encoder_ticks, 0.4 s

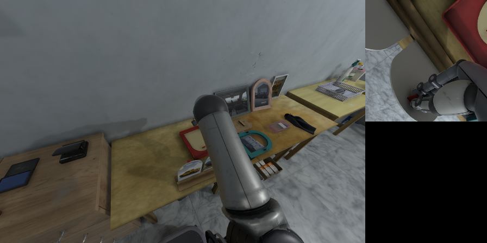R joints 116 4 -24 73 3 -85 -26, 378 -304 173, -98 -4 -18, 18 1 -98, 0, tips 13 34 106, 21 45 107, 5 46 106, -8 34 55. Torso joints 745. Base. Head -22 44. Camera 128 -32 682, 67 -27 -69, -37 -93 0
3371,2096,1777,2882,2083,1080,1754,0,13,34,106,21,45,107,5,46,106,-8,34,55,745,0,0,2048,1800,2546

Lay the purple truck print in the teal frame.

3394,2092,1773,2892,2079,1068,1751,0,14,53,97,19,37,102,5,40,102,-8,34,52,745,0,0,2048,1802,2547
